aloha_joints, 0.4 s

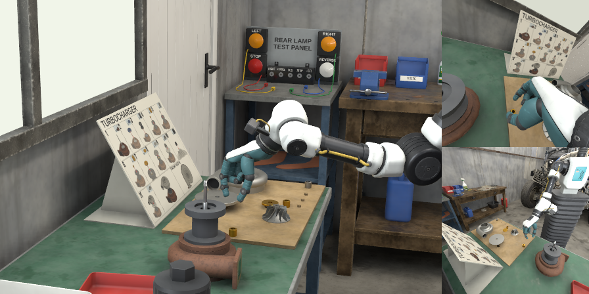R joints 22 14 85 -13 -76 62, 552 -399 128, 21 10 -97, 50 -87 2, 17, tips 16 24 124, 16 68 125, 6 44 73, -10 40 66, -21 39 59. Torso joints 442. Base. Camera 1022 1155 655, -26 -93 -25, -96 27 2
[0.376, 0.250, 1.489, -0.220, -1.329, 1.088, 0.18, 0.016, 0.024, 0.124, 0.016, 0.068, 0.125, 0.006, 0.044, 0.073, -0.010, 0.040, 0.066, -0.021, 0.039, 0.059, 0.442, 0.000, 0.000, 0.000]

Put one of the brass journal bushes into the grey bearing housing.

[0.270, 0.287, 1.469, -0.283, -1.287, 1.425, 0.22, 0.015, 0.021, 0.125, 0.015, 0.072, 0.126, 0.006, 0.044, 0.074, -0.010, 0.040, 0.066, -0.021, 0.039, 0.060, 0.442, 0.000, 0.000, 0.000]
